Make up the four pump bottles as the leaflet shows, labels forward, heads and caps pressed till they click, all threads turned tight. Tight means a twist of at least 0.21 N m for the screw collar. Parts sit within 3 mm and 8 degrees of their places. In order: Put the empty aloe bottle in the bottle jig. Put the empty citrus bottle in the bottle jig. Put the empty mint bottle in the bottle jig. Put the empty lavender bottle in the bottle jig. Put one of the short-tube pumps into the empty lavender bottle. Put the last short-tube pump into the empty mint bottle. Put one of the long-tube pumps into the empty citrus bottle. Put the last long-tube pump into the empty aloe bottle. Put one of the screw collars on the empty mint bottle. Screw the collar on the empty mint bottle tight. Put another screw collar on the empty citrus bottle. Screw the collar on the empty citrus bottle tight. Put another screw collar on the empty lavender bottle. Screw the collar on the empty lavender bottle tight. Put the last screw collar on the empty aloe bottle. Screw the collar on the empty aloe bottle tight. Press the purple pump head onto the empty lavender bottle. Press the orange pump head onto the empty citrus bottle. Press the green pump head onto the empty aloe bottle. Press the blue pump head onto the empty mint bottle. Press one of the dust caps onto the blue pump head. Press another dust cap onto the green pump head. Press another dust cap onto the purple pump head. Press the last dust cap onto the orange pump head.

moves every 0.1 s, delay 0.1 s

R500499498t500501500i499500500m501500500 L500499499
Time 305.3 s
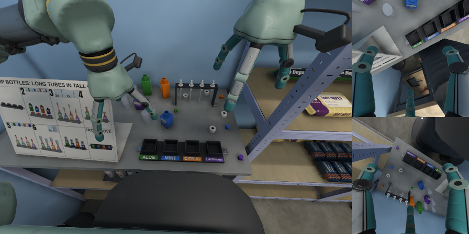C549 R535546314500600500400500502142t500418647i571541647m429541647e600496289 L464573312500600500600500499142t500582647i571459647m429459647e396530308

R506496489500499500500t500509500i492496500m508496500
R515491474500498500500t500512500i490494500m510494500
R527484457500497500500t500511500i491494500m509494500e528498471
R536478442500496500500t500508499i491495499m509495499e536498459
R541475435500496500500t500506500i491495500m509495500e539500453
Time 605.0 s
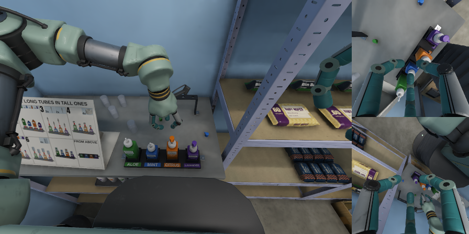C549 R557534280500600500400500494045t500469647i526515646m474515646e621497264 L490603331507599507588497452031t500523646i520489646m479488646e418527318

L475528563506523507500
L476532561506523507500
L478536555506522507500
L481539546506520507500
L487539531505517506500
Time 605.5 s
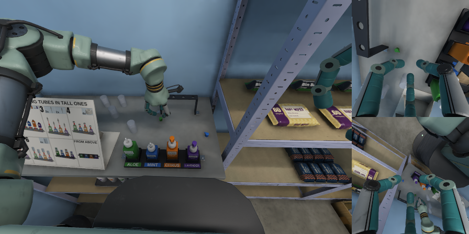C549 R557534280500600500400500494045t500469647i526515646m474515646e621497264 L480615355501599513569508428031t500523646i520489646m480488646e418532320

L492538517504514505500
L497541516
L499545519
L499541521501502501500
L499532518
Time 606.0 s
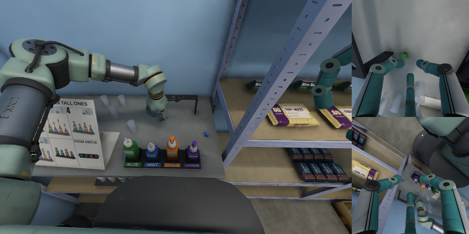C549 R557534280500600500400500494045t500469647i526515646m474515646e621497264 L478631365498599516557515419031t500523646i520489646m480488646e422542323

L500520512
L499511507
L499505503
hold
hold
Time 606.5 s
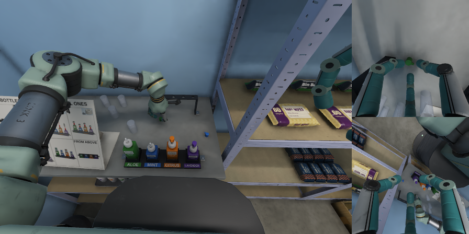C549 R557534280500600500400500494045t500469647i526515646m474515646e621497264 L477638369498599517557515419031t500523646i520489646m480488646e426549324

hold
L499506502t500498500i499501500m502501500
L499512505500499500500t500496498i495503498m505503498
L499517506t500498500i499500500m502501500
L499518505t500495499i494503498m506504498
L499514503t500500501i500500501m500500501
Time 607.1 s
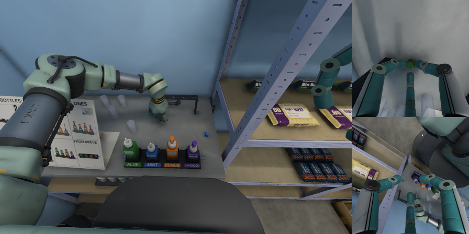C549 R557534280500600500400500494045t500469647i526515646m474515646e621497264 L477642370498599517557515419024t500521645i517490645m483490645e427552324

L498510500t500497501i496502501m502501501
Lt500497501i499501502m502501502
L499500499i497502501m503502501
L499495498t500495500i496502500m504503500
L499488496t500493497i490506495m510506495
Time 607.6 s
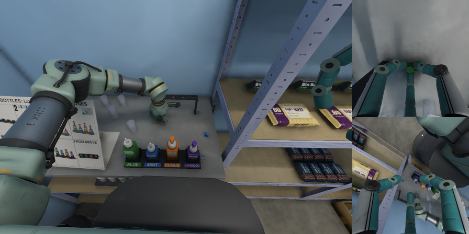C549 R557534280500600500400500494045t500469647i526515646m474515646e621497264 L477645371498599517558515420017t500516646i515492647m485491647e428555325

L499478488t500483491i478513485m522513485
L498469478t500477485i471517477m529517477
L491457467499497499500t500480488i475514481m526514481
L484447458498495499500t500481489i476513483m525514483
L476442451498493499500i475514482m525514482
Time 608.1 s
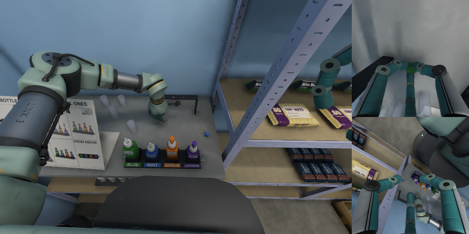C549 R557534280500600500400500494045t500469647i526515646m474515646e621497263 L477638366498599517558515420011t500513645i512493646m488493646e424548323

L471441444497492499500t500481488m525515481
L468443440497491499500
L467445437496491499500
L467446436496491500500
L466448435496491500500t500480488i474515480m527515480
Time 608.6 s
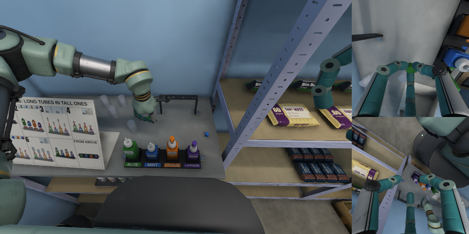C549 R557534280500600500400500494045t500469647i526515646m474515646e621497264 L467616346498599514566512426011t500513645i512493646m488493646e407531315

L467453435497491500500e461468463
L468461439497492500500i473516479m528515479
L475478450497493500500
L482495464497495500500
L490507479
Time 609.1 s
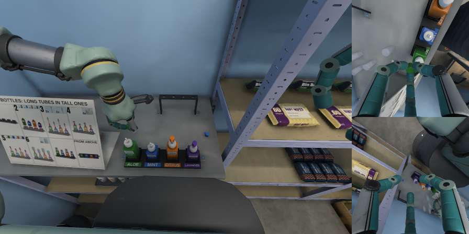C549 R557534280500600500400500494045t500469647i526515646m474515646e621497264 L456599322497599510574509433011t500513645i512493646m488493646e392520301

L495512490
L498511496
L499509497
L499507498
L500505498500499500500
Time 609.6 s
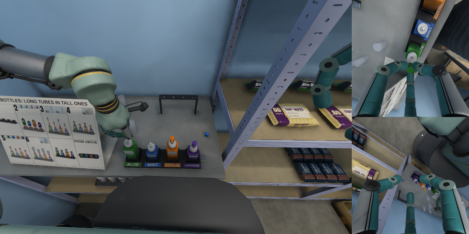C549 R557534280500600500400500494045t500469647i526515646m474515646e621497264 L453603317497600508576508435011t500513645i512493646m488493646e390522300

hold
L500502499
hold
hold
hold
